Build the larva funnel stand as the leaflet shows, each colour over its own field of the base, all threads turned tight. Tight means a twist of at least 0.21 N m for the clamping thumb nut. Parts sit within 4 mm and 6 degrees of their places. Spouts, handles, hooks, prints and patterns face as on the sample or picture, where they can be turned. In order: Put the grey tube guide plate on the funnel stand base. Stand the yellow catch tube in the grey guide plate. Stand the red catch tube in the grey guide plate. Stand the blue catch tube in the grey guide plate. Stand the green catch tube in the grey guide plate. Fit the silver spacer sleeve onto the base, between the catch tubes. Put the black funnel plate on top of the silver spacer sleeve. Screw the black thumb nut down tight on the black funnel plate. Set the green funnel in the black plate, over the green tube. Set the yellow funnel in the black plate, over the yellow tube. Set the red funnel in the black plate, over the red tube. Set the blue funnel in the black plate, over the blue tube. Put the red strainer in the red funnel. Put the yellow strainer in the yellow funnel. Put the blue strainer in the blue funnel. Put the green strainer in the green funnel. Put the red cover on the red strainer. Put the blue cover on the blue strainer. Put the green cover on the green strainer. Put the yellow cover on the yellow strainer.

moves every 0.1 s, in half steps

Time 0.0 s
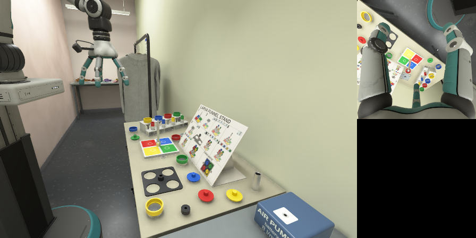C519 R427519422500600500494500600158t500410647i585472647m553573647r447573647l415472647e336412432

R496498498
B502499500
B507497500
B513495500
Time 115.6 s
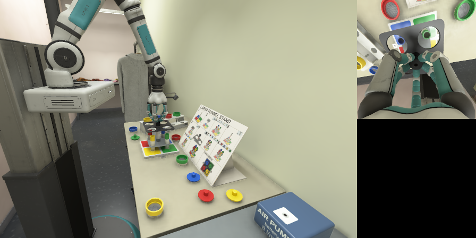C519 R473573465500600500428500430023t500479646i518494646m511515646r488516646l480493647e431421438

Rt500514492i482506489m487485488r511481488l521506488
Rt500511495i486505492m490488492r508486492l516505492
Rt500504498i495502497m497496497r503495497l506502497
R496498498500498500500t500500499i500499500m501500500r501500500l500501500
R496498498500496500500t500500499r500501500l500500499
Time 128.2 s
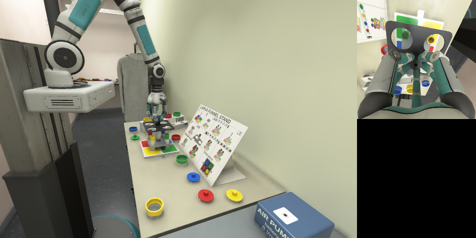C519 R473573465500600500414500550023t500479646i518494645m511514646r489516646l479494646e431421439

R499496497500606500500i474509482m482476480r516476482l529507481
R499496497500606500500t500519489
R499496497500604500500
R500496496500604500500
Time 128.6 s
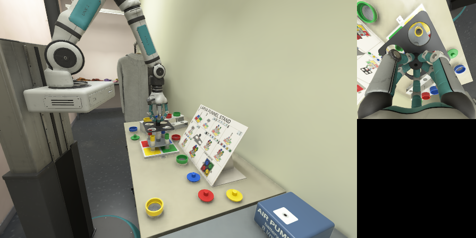C519 R473573465500600500476500597023t500479646i518494645m511514646r489516646l480494646e431421439

R500496496500606500500
R498496495500606500500
R498496495500604500500
R498496495500604500500
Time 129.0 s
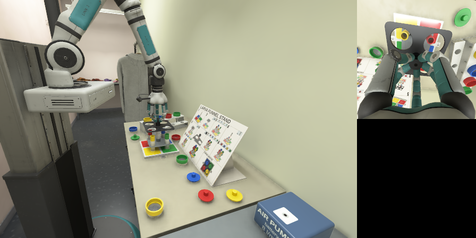C519 R473573465500600500553500585023t500479646i518494646m511514646r489516646l480494646e431421439

R498496495500606500500
R496496494500606500500
R496496494500604500500
R496496494499604502500m481477480r515476482l530506481
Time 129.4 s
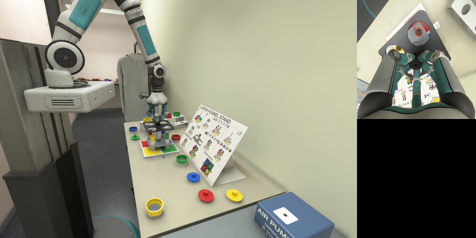C519 R473573465500600500598500522023t500479646i518494646m511514646r489516646l480494646e431421439

R496496494499606502500
R495496493500606500500
R494496495500604500500
R494496495500604500500
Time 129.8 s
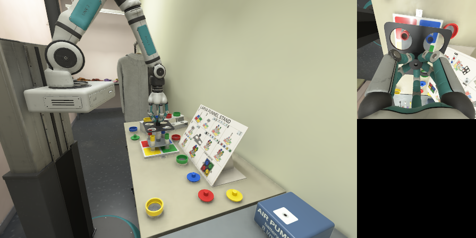C519 R474573465500600500584500445023t500479646i518494646m511514646r489516646l480494646e432421439

R494496495500606500500
R494496495500606500500
R495496497500604500500
R495496497500604500500i475510483r514476483
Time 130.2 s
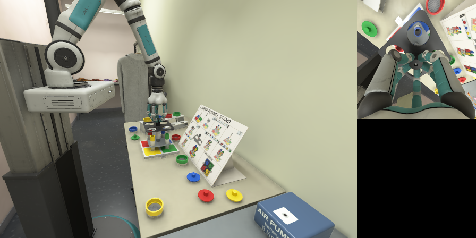C519 R474574465500600500519500402023t500479646i518493646m512514646r490516646l480495646e432421439

R495496497500606500500
R495496497500606500500m479478480r513476483l530504481
R496496498502602501500
R496496498502586501500i475514483m477480480r510475483l530501481
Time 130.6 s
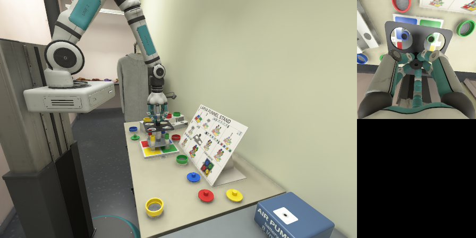C519 R473574465500600500446500416023t500479646i518491646m515512646r493517645l480496646e432421439

R498496499500564500500i476515482m475481479r508474483l530500481
R499496497500536500500
R499498497500496500500i476517482m473482479r505473483l530498481
hold
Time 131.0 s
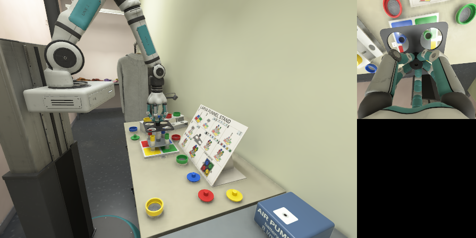C519 R473574465500600500435500424023t500479646i518491646m514512646r493517645l481495646e432421439

Rt501519489i476518482m473482479l530498481
hold
Rt501520489i476518482m473482479r505473484l530498481
Rt501516491i482514488m478486485r505476486l524498487
Rt501511495i489510494m482489489r500482492l517498492
Rt501490504i518501506m495508502r491502503l486488506
Rt500456507i565482502m517530507r471535507l442478503
Rt500439502i586474487m534553503r462546503l419473491
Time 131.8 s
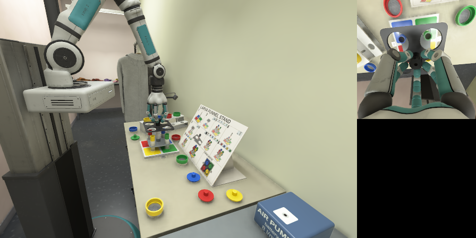C519 R473573465500600500435500424046t500464651i540489653m515522650r482525650l463484653e432421439

Rt500454498i566477482m536548498r470540500l426480478
Rt500472493i533488483m522530494r483523496
Rt500489496i513495491m511516494r489516495l483495487
Rt500494498i509497493r493510496l491497492
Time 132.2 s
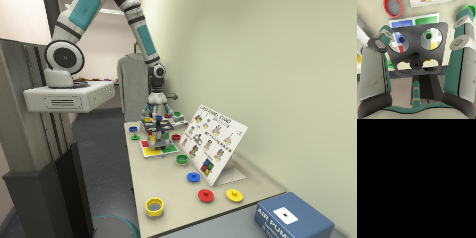C519 R473574465500600500434500424153t500413647i606466636m550569648r452567649l393465635e432421439

Ri507498493l494498495
Rt500498500
Rt500502500i503499497m500499500
R496496498t500509500m498496500r502497500
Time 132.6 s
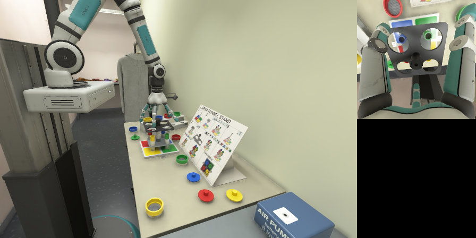C519 R473574465500600500434500425158t500411647i609465633m552573647r447572647l388464630e432421439

R498490499t500511500m496493500r504494500l499500499
R499478506500498500500t500510500m494492500r506492500
R503466517500494500500t500507499m494492499r506492499
R509460537500490500500t500505499m494492499r506492499
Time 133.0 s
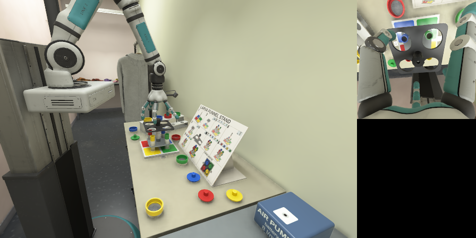C519 R473569467500600500436500423138t500425647i610464632m546563647r454563647l387464629e429420438

R514462558500486500500t500504500m494492500r506492500
R520472578500482500500t500505500m494492500r506492500
R524484594502478501500t500506500m493491500r507491500
R525496599502476501500t500507500m493491500r507491500
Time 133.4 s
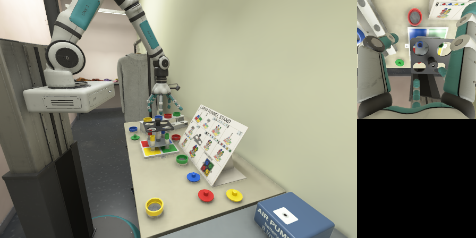C519 R478563484500600500447500415117t500431647i610464632m538553646r462553647l387464629e428421443

R525504599501476498500t500507500m493491500r507491500
R525510599501474498500t500508500m493491500r507491500
R524514598502474501500t500508500m493491500r507490500
R524516598502474501500t500508500m493490500r507490500
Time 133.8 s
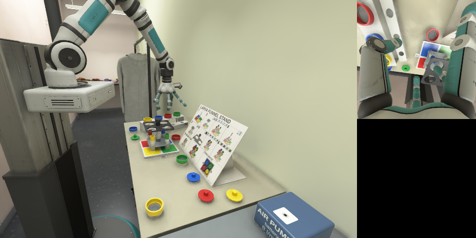C519 R484566506500600499464499407092t500441647i610464632m530542646r470542647l387464629e434430456

R524518598503472499500t500508500m497496500r503496500
R524520598503472499500t500509500m497496500r503496500
R524522596501474498500t500510500
R523524595501474498500t500501500m499498500
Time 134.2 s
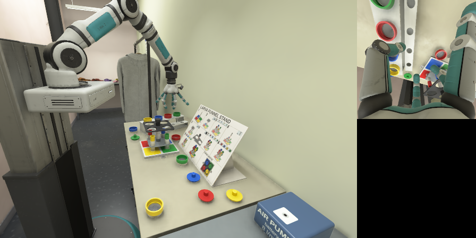C519 R490571529500600499485499401075t500452647i610464631m526536646r474536647l387464629e439443468

R523526595503474499500t500504499i501500499m497495499r503495499l503501502
R523528595503474499500t500503500i502499498m500499500r500499500l500499500
R524530594503476499500t500503500m499499500r501499500l499500499
R521534586503480499500t500502500i504499496m501502500r499502500
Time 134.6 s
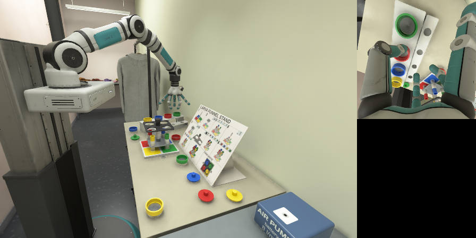C519 R494577548500600500502500400069t500455647i610464632m524533646r476533646l388463630e442462480

R519536576501482498500i503499497
R514534558501486498500m501501500r499501500
R509530540503490499500t500501500
R506520521
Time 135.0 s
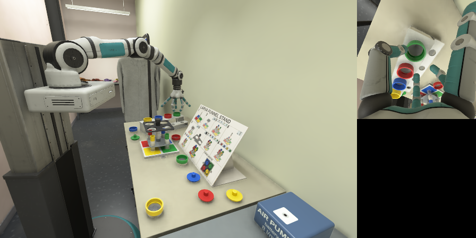C519 R498586564500600499516499401070t500457646i611464631m525535646r475535646l387464629e444484487

R501510507
R500502500
R498502499
R497500496
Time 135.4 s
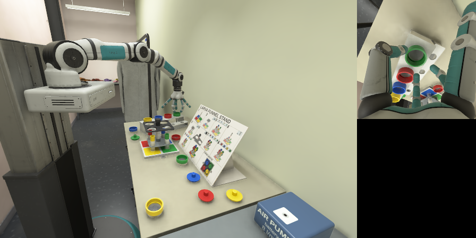C519 R499588566500600500516500401069t500457646i611464631m525535646r475535646l387464629e444487487

hold
hold
hold
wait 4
R497500496
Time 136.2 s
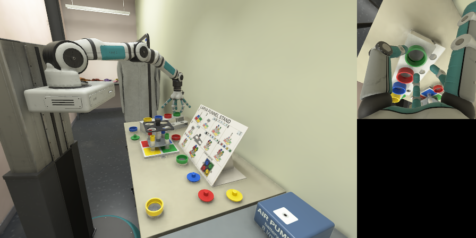C519 R499588566500600500516500401069t500457646i611464630m525535646r475535646l387464629e444487487

R496502498
R496510498
R496518498t500501500i501499499m499499500r501499500
R496522498r500499500
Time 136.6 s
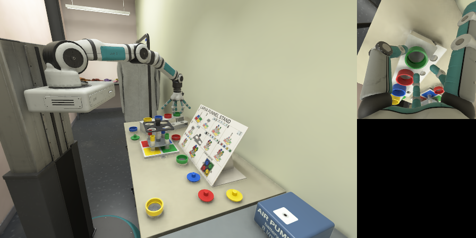C519 R499591566500600500516500401069t500457646i611464631m525534646r475535646l387464629e444490487

R496522498t500503500i500500499m499498500r502498500l502500502
R497514496t500501500i501500499m500500501r500499500l500499500
R497506496r500501500
Rt500503499i499501501m498498499r502498499l502501502
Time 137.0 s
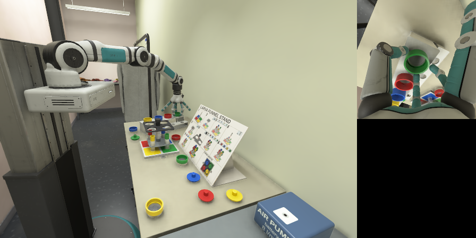C519 R499595566500600500516500401066t500459646i612463629m525534647r476533646l387463629e444493488

Rt500501500i501500500m499499500r501499500l500501500
Rm499499500r500499500
Rt500502500i497501502m498498500r501498500l503501502
Rt500502500i501500499m499498500r501498500l499499499
Rt500504500m497496500r502497500
Rt500504500i502499498m497496500r502497500
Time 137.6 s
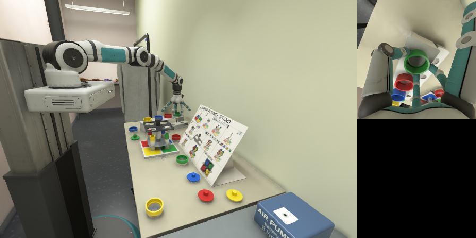C519 R499595566500600500516500401059t500463646i612464630m522531646r478531646l388463629e444493488

Rt500504500m497496500
Rt500499500m501500500r502497500
Rt500502499m499498499r501500500l501500501
Rt500504499i498501502m498497499r501499500l504502504
Ri497501503l506502505
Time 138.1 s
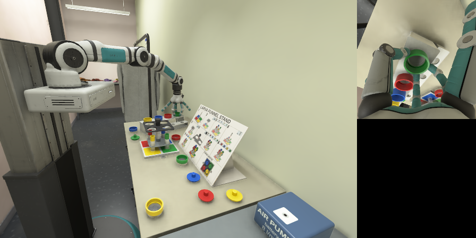C519 R499595566500600500516500401056t500464646i612464629m521529647r479529646l388463630e444493488

Ri496501503l505502505
Rt500503499i496501504r501498499l505502504
Ri496501504l505501503
Ri496502504l503501502
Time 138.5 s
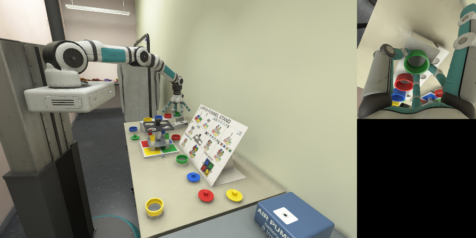C519 R499595566500600500516500401055t500465646i609465633m521529647r479529646l394466635e444493488

R497494496500498500500i496502503l503501502
R497486496
R497472496
R497456496i498500502
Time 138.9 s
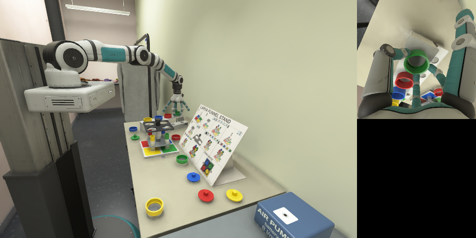C519 R499592566500600500517500401055t500465646i604467637m521529647r479529646l398467638e444491487

R497432496
R496414494
R496408485500498500500i503499498
R494410471500496500500
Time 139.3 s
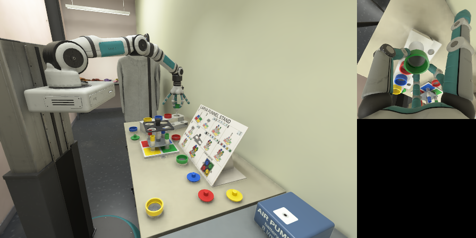C519 R498576565500600500517500402055t500465646i603466638m521529647r479529646l398467638e443477485

R493424446500494500500
R489440421499492502500
R487456407499492502500
R486468400498492499500
